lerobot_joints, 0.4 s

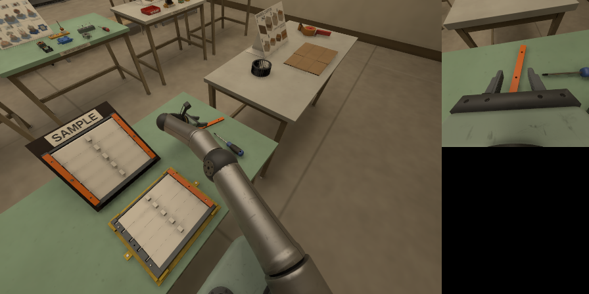R joints -66 82 34 33 87 -77 105, 416 688 58, 82 -6 -57, -7 -100 0, 53. Torso joints 529. Base. Camera -11 197 711, 45 38 -81, 64 -77 0
{"j1.pos": -65.5, "j2.pos": 82.2, "j3.pos": 33.8, "j4.pos": 33.3, "j5.pos": 87.2, "j6.pos": -77.5, "j7.pos": 105.4, "grip.pos": 48, "t1.pos": 529.3, "forward.pos": 0.0, "left.pos": 0.0, "turn_left.pos": 0.0}

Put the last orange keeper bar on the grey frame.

{"j1.pos": -65.6, "j2.pos": 83.0, "j3.pos": 33.6, "j4.pos": 32.6, "j5.pos": 86.8, "j6.pos": -76.9, "j7.pos": 105.5, "grip.pos": 48, "t1.pos": 529.1, "forward.pos": -0.2, "left.pos": 0.1, "turn_left.pos": 0.0}
